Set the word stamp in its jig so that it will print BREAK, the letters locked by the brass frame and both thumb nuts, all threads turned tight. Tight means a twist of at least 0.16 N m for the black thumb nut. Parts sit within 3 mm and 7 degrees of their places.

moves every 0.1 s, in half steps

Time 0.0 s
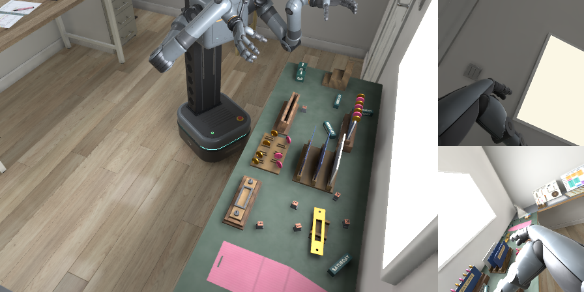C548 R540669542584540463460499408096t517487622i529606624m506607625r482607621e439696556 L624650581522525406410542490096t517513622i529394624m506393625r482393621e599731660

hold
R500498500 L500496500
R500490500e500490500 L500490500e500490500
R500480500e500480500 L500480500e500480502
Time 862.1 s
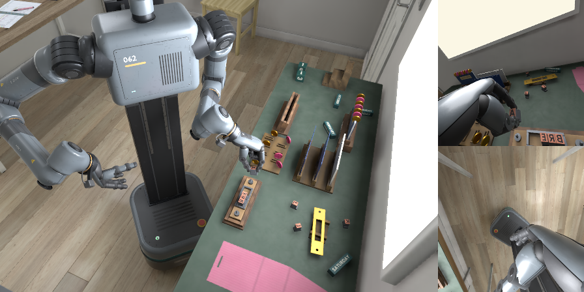C548 R427709409581540543455589503096t517487622i529606623m506607625r482607621e331661444 L530712423514594470401512490003t517468623i525441625m506455563r486458556e495693521

hold
hold
hold
hold
hold
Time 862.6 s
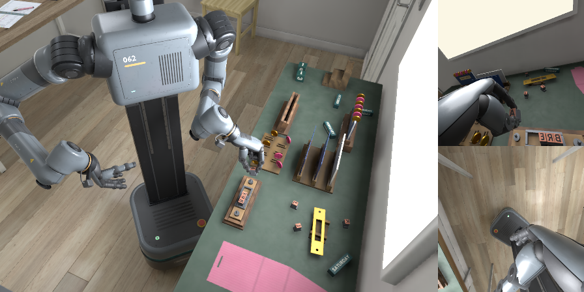C548 R427709409581540543455589503096t517487622i529606623m506607625r482607621e331661445 L530712422514594470401512491003t517468623i525441625m506455563r486458556e496693520

L507498511500496500500
L513496520500494500500
L516500525500494500500
L516504523500492498500
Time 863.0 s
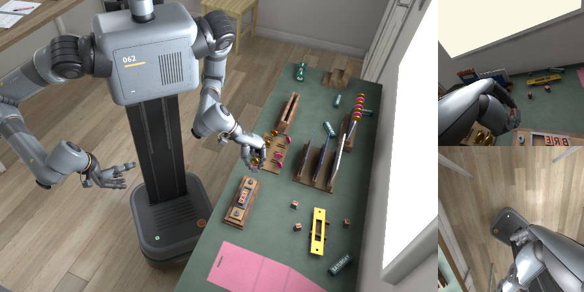C548 R427709409581540543455589503096t517487622i529606623m506607625r482607621e331661445 L532711425515594471402512487003t517468623i525441625m506455563r486458556e495692523

L509502514
hold
hold
hold
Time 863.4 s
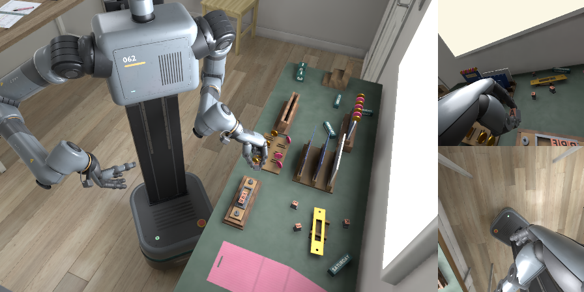C548 R427709409581540543455589503096t517487622i529606623m506607625r482607621e331661445 L534712427517594471402513485003t517468623i525441625m506455563r486458556e495691524

B500500495
B500500480
B500500461
R498500500 L498500498 B500500449
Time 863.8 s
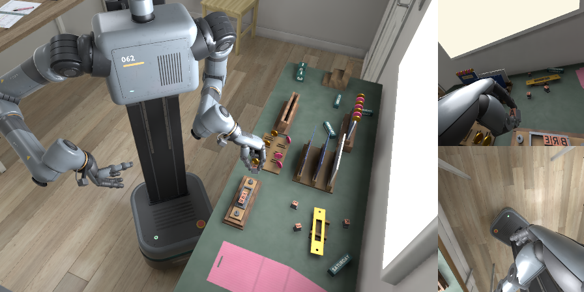C548 R423709410583540538455589506096t517487622i529606623m506607625r482607621e329661451 L531712422515594470401512490003t517468623i525441625m506455563r486458556e497691521

R496500501 B500500449
B500500460
B500500478
R504500499
